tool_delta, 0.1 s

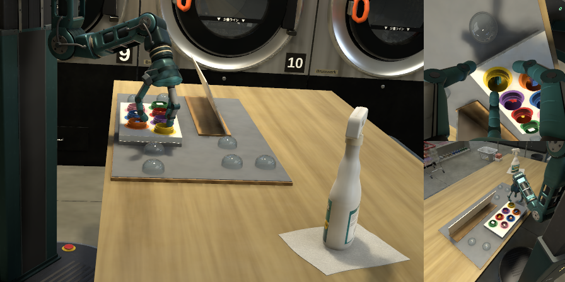R -100 469 1619, 0 100 1, -60 -1 80, 66, tips 0 -41 153, 36 21 152, -35 20 153. Base. Camera 560, 2 31 95, 100 -8 0

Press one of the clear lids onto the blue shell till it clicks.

R521477509501501517501t500500500i500500500m500500500 B500500500
